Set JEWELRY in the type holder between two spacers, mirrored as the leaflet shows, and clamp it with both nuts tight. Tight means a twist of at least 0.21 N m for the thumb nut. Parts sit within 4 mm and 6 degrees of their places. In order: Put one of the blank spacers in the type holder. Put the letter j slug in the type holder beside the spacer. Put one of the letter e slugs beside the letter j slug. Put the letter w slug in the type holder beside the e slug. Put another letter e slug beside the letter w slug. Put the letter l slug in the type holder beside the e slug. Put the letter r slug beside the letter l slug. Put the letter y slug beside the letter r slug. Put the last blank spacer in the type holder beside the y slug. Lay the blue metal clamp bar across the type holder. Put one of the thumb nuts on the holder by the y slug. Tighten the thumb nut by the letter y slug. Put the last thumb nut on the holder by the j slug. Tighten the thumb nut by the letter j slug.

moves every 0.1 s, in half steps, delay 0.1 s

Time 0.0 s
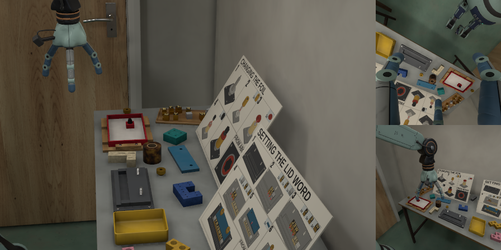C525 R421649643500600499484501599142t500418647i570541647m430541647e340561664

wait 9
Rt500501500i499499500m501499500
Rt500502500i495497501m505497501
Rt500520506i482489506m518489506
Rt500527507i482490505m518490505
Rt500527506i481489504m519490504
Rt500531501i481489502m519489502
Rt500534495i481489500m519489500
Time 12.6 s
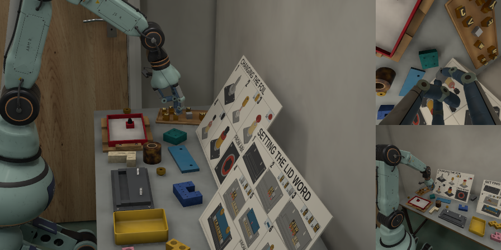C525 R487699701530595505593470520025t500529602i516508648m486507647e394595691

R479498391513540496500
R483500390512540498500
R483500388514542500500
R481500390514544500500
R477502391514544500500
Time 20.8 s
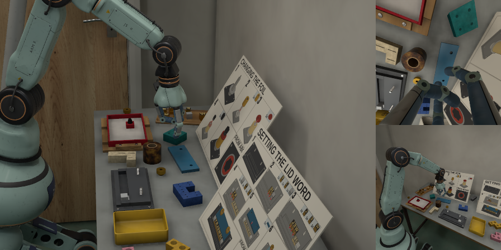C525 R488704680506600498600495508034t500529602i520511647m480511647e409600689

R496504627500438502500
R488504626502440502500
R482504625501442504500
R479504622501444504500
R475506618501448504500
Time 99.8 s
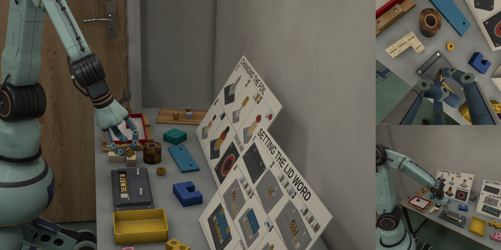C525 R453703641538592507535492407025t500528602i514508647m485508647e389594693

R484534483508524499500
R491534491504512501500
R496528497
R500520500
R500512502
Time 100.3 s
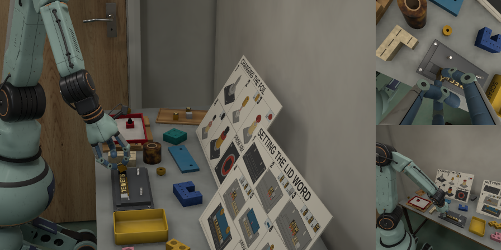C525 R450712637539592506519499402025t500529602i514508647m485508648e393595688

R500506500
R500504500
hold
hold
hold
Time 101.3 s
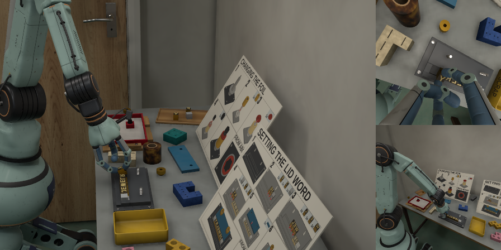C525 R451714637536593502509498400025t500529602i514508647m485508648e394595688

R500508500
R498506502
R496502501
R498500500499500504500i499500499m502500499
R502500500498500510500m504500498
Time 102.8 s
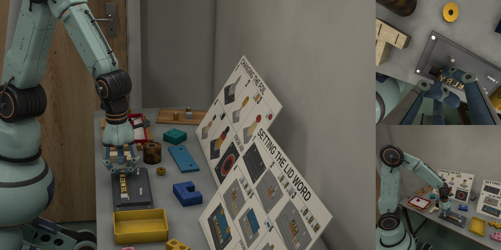C525 R452716636506600497510497401026t500529602i515508647m485507646e401597683

Ri508504499m492504499
Ri508504498m493504498
Ri503502500m496503500
Ri499500501m500501501
Ri497500501m502500502
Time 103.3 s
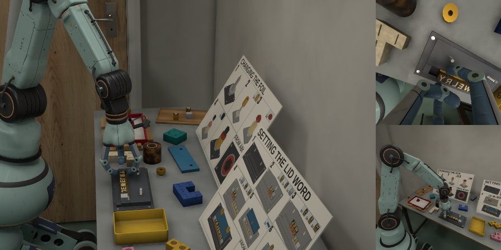C525 R452716636506600497510497401037t500529602i522512646m478512645e401597683

hold
hold
hold
R500476500
R503450509
R509438546
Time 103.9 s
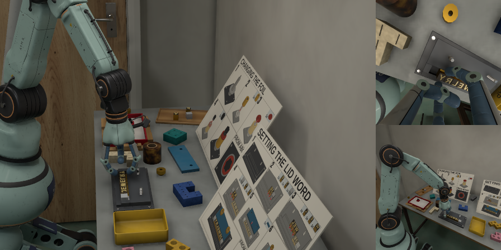C525 R453712637506600497510497401034t500529602i520512646m480511646e397596686

R517442584
R521456611
R523470623
R520478631
R515484632
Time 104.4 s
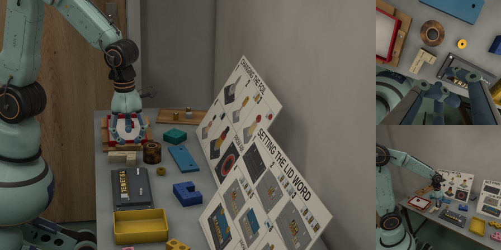C525 R458699667506600496509495401034t500529602i520512646m480511646e383593693

R507490635504500501500
R501494636
R495500635
R493506635
R499510632504498503500
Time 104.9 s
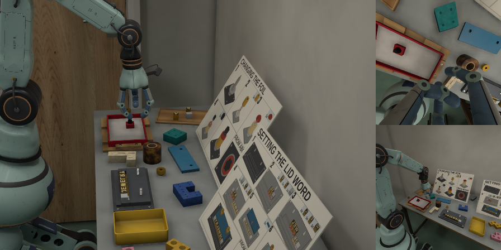C525 R459698700506600496509495401034t500529602i520512646m480511646e381593688

R513512632
R539514626504496503500
R565516612504494503500
R591518589505492505500
R610518572505492505500
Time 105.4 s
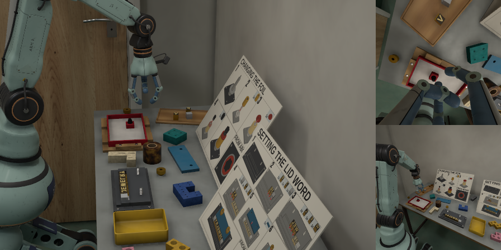C525 R469701732504600497513496401034t500528602i520512646m480511646e404599697

R620518558504492503500
R614520547504490503500
R591530537504492503500
R567540525502494500500
R540540515
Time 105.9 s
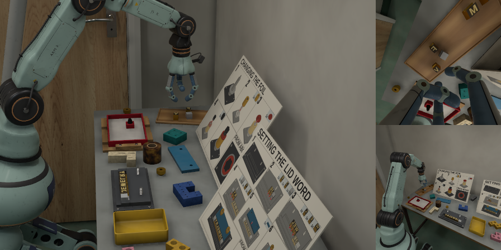C525 R497707746500600499521499402034t500529602i520512646m480511646e427614709

R519536507
R506528501
R502520500
R500510500502500500500
hold
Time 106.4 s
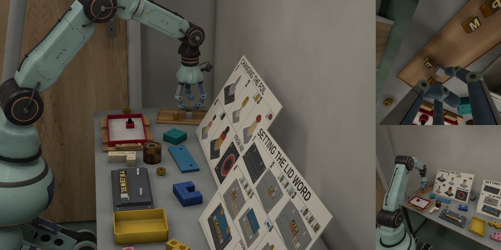C525 R501714747500600500522500402034t500529602i520512646m480511646e430617711

hold
R498510502
R497518506
R497520504
R498518502
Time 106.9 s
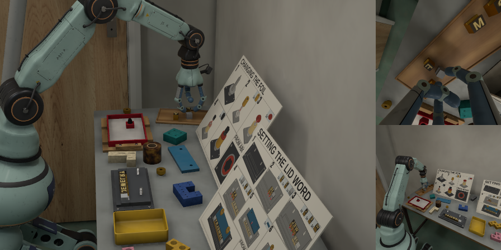C525 R501717748500600500522500402034t500529602i520512646m480511646e431617711

R500514500
R500510500
R500506500
hold
hold
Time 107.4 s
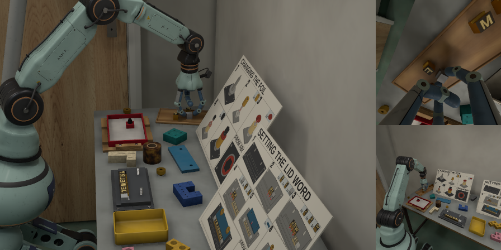C525 R501720748500600500522500402034t500529602i520512646m480511646e432618712

Ri495497500m505497500
hold
hold
Ri497498500m503498500
Ri495497500m505498499
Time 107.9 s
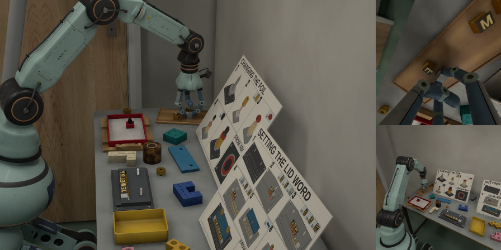C525 R501720748500600500522500402029t500529602i517509647m483509647e432618712

Ri494497500m506498499
Ri492497499m507499498
Ri491498497m508499497
Ri491499495m509500496
hold
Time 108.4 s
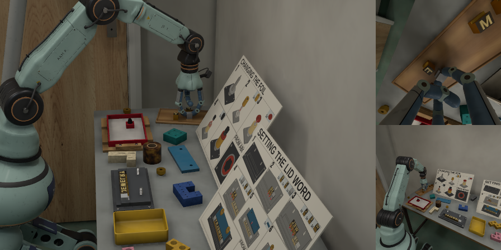C525 R501720748500600500522500402027t500529602i515508648m484508647e432618712

hold
hold
R500496498
R503490496
R504492488
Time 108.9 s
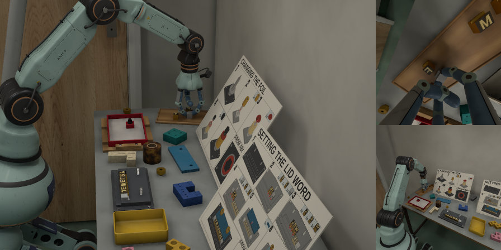C525 R501719747500600500522500402027t500528602i516508647m484509647e432618712

R507496481
R507500483
R504504488
R501506494
R500506498
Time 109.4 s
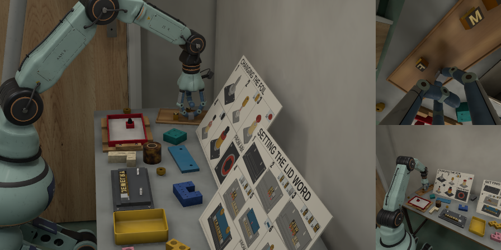C525 R502719744500600500522500402027t500529602i516508647m484509647e432618710

hold
R500502500
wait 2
Ri506504500m494504500
Ri509505499m491505499
hold
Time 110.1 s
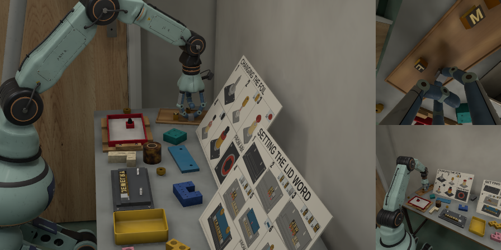C525 R502720744500600500522500402030t500529602i518510646m482510647e432618710

Ri505503500m495503500
Ri500501501m500500501
Ri498500501m502499501
hold
Rm502499500
hold
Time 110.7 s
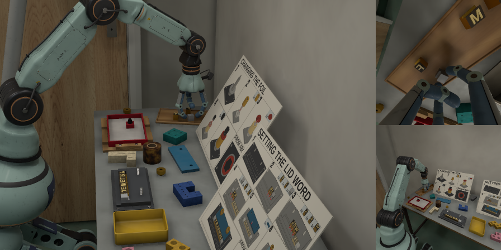C525 R502720744500600500522500402037t500529602i522513647m478512647e432618710

hold
R500484500498496500500
R500470500498488500500
R500474498500458500500
R499486496502428500500
R499494496500412500500
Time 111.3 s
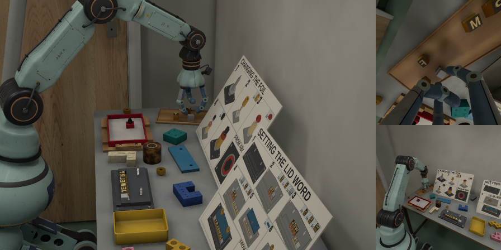C525 R502715743500600500543500410036t500529602i522513647m479512647e430616709

R499496496500406500500
R499498496500404500500
R499498496500406500500
R499498496500414500500
R499500496500422500500
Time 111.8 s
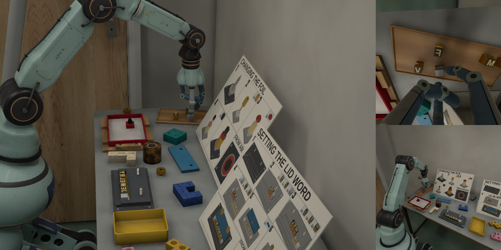C525 R502714742500600500597500476036t500529602i522513647m479512647e430616709

R498500498500440500500
R498500498500456500500
R500500498500470500500
R500500500500482500500
hold
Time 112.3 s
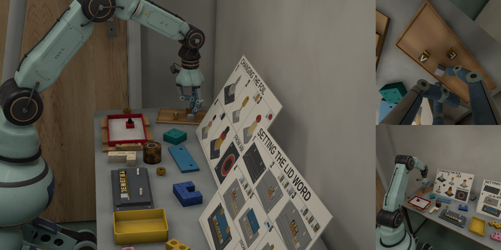C525 R501714742500600500597500523036t500528602i522513647m479512647e430615709

R500500500500498500500
hold
hold
R496510497502500500500
R493518495502498500500
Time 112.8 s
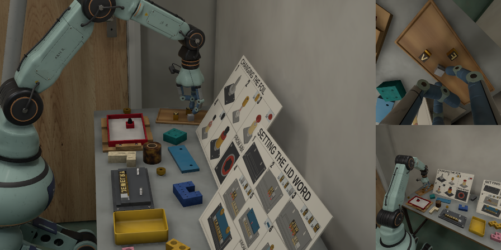C525 R501716741500600500597500525036t500529602i522513647m479512647e430615708

R495520495
R498518498
R500514500
R500510500
hold
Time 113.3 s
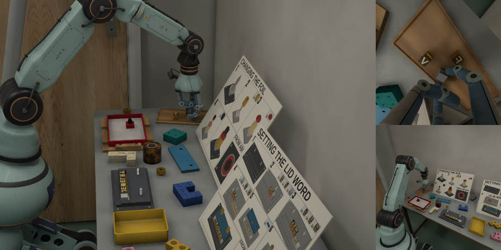C525 R500719741500600501597500525036t500529602i522513647m479512647e431616709

hold
hold
Ri491495500m508496500
hold
hold
hold
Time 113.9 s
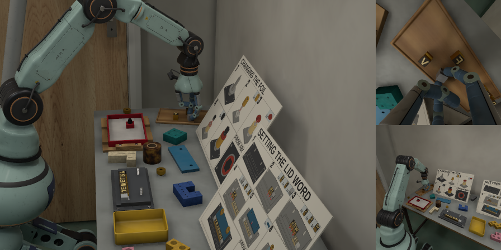C525 R500719741500600501597500525028t500529602i516509647m484509647e431616709

Ri495498498m506497498
Ri493497497m508496497
Ri491496496m510496497
Ri489497495m511498496
Ri486497494m511500496
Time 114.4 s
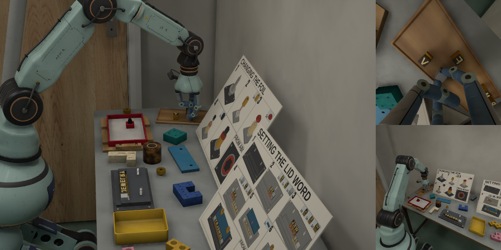C525 R500719741500600501597500525025t500529602i516507648m486506647e431616709

Ri484497492m512502495
hold
hold
R500478500
R499452496
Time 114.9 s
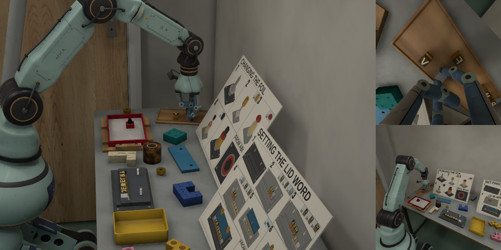C525 R500719741500600500597500525025t500529602i516508647m486506646e430615708

R498428477500506498500
R496418451501514496500
R491442414501524494500
R488476385501534494500
R486490372503538494500
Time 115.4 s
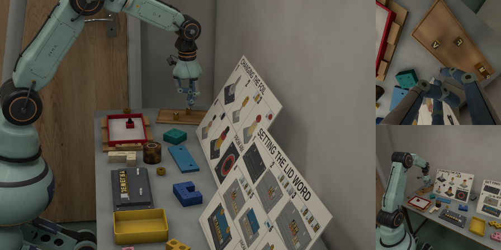C525 R499703726504600501599496511025t500529602i516508647m486506646e419606699

R484492370503538492500
R482492372501538492500
R478494373503540492500
R474496370505542493500
R469496374505542493500
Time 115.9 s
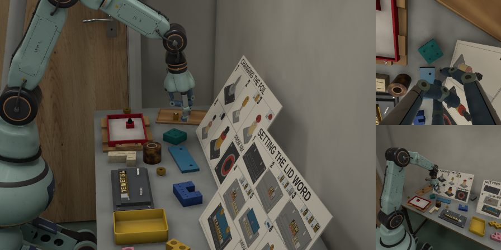C525 R493701691512599503596490473025t500528602i516508647m486506646e407599690

R461496376505546493500
R450498381507550493500
R432502390509554493500
R414506401511558494500
R401508421511560494500
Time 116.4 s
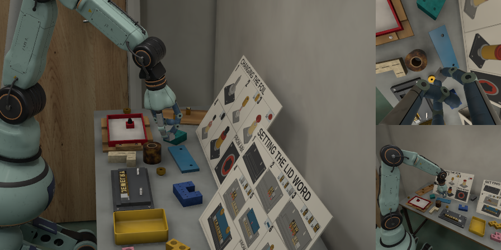C525 R479700658521598504572488432025t500529602i516508647m486506646e396596688

R393510434513560496500
R401512450513554496500
R413518460513546496500
R438528472511532492500
R466538484506516489500
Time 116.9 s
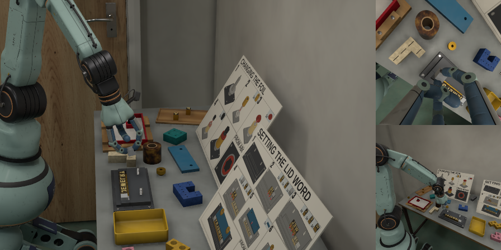C525 R453704643530595505530496405025t500529602i516508647m486506646e388594694

R485538494504508490500
R494530497501504492500
R496522497499500494500
R498516500501500496500
R500510500501500496500
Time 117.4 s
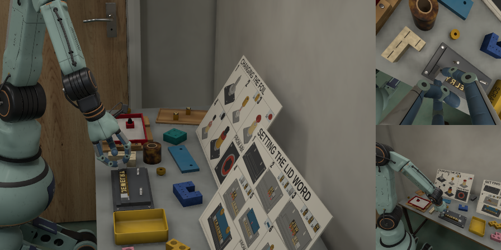C525 R450712642538592506524496403025t500529602i516508647m486506646e391595690

R500506500
hold
hold
hold
R501502494497500495500
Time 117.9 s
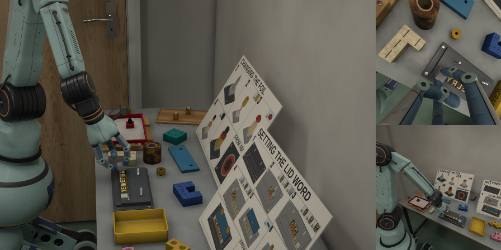C525 R450713642539592506524496403025t500528602i516508647m486506646e391595690

R500504490493500493500
R499508492495500495500
R501510496
R500510500
R498508502
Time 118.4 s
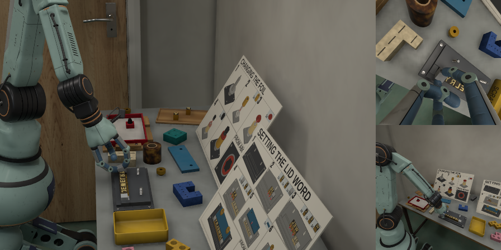C525 R450715640542591503524492403025t500529602i516508647m486506646e393595689

R496506499
hold
R500500500499500504500
R502500502498500510500
R506500503497500520500
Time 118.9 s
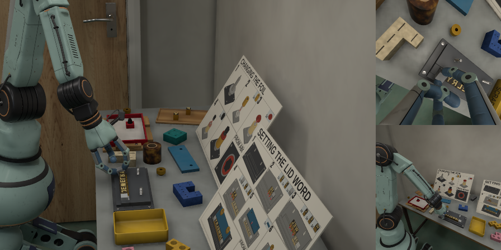C525 R449716640540591503525492403025t500529602i516508647m486507646e393595689

R510500504497500532500
R512502502497500534500i495499498m500501500
R512502502495500532500i493498498m501501500
R506502499499500520500i492497497m502502500
R502502498503500509500i491496497m505502500
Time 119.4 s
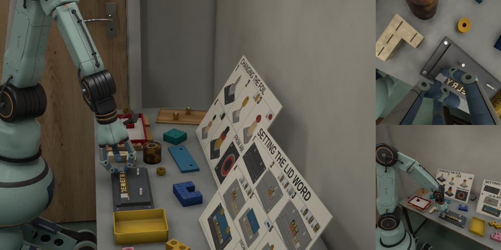C525 R451717641515599499526495404026t500528602i514509647m484508647e397596686

R500502498504500503500i490496496m509502499
Ri489495495m512501497
hold
hold
Ri505503500m494503500
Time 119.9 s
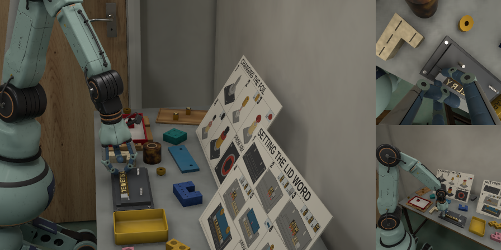C525 R451717640512599501526498404026t500529602i515508648m485507648e398596685

Ri508505500m491505500
Ri509506500m491505500
Ri505503500m490506501
R500500500i499499500m493504502
Ri496497500m498502503
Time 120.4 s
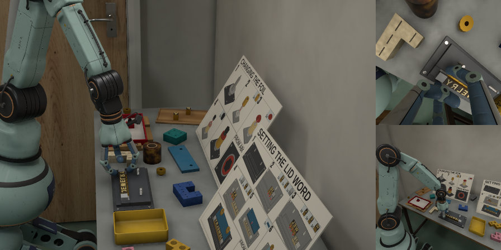C525 R451717640512599501526498404038t500529602i523513647m477512647e398596685

Rm506497501
Ri497498500m508496501
Rm508496501
Rm509496500
Rm506497499
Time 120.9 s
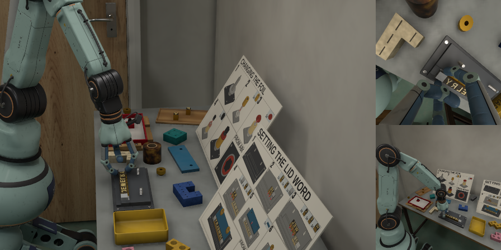C525 R451717640512599501526498404029t500529602i518509648m483508649e398596685

Rm503498498
Rm498501498
R502500500t500482518i499500486m497503481
R502494500t500454529i510507485m484511481
R500486500t500444532i520512500m474517493
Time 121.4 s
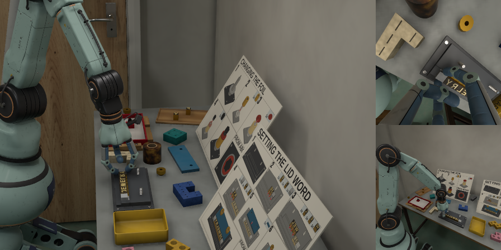C525 R451717640512599501526498404020t500519613i516508640m485508638e398596685

R500472500t500452523m479513507
R508454503t500471512m490505510
R526432514504500503500t500486505m499500507
R550430528507498507500i501501500m502498504
R580456543509496509500m502499502
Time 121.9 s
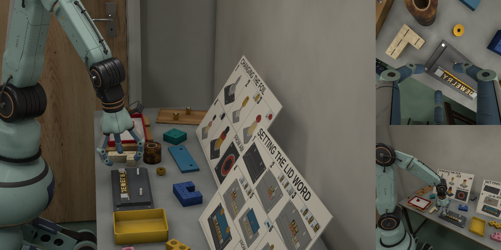C525 R455704643511599503526499404068t500460644i536521644m462522643e393595689

R600484558513496510500
R607498568515496510500t500499500
R600502571515498510500
R589502575515498510500
R579508577513498510500
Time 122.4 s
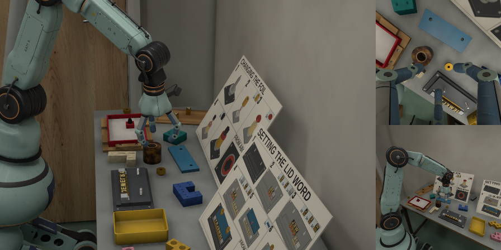C525 R481700660500599513528513405068t500458644i536521644m464521644e411601683

R562520569511500508500
R544532554511500506500
R529542535
R515546519504500501500
R505540507
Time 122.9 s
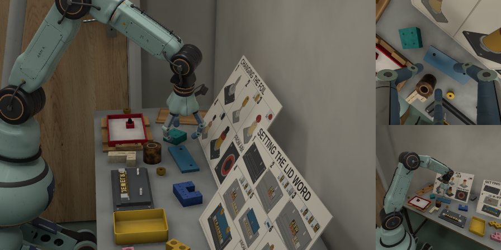C525 R494709674494598521528522406068t500458644i536521644m464521644e424608682

R502530502
R502522502
R500516502
R500510500
R500506500
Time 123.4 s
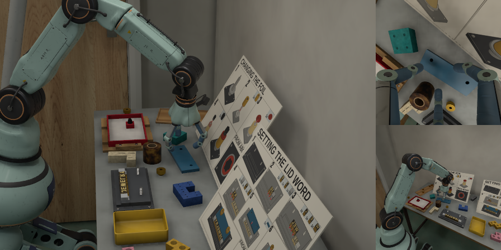C525 R494714675494597521528522407068t500458644i536521644m464521644e426610681

hold
hold
R499518496
R499534494
R501536496
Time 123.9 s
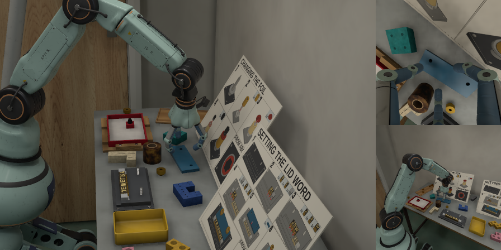C525 R494717674494597521528522407068t500458644i536521644m464521644e428611681

R500530498
R500520500
R500516500
hold
hold
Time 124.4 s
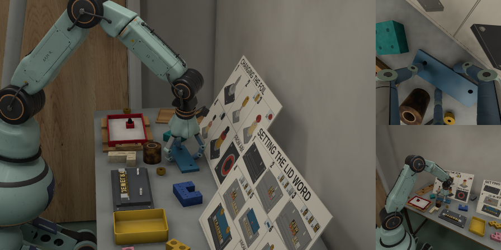C525 R494723674494598521528522407067t500458644i536520643m464520643e430613680

R500510502t500503496i495498494m505498494
R500512502t500505494
Rt500505494i495498494m505498494
R500504500t500504495i500501502m500501502
hold
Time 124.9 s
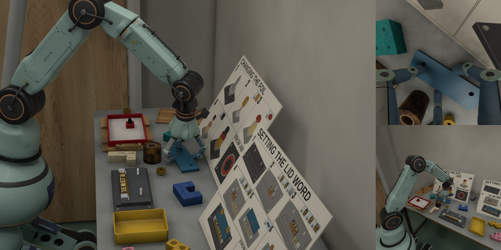C525 R495724674494598521528522407059t500464637i533518638m466518638e430613680

R500502500t500502498
Rt500502498
Rt500502497
Rt500502499i499501500m502501500
R498504502t500500503i495498499m505498499
R500502502t500502503i491496497m510496497
R500498502t500505500i486493495m514493495
